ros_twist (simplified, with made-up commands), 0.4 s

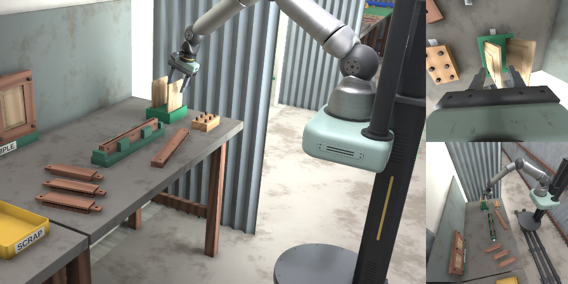R 732 -90 141, 32 0 -95, 95 0 32, 52. Base. Camera -182 1504 690, 39 -83 -39, -89 -44 6

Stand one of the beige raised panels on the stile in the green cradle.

twist: {linear: {x: 0.012, y: 0.002, z: -0.037}, angular: {x: 0.00, y: 0.00, z: 0.00}}
gripper: {position: 0.052}
cmd_vel: {linear: {x: 0.000, y: 0.000}, angular: {z: 0.000}}
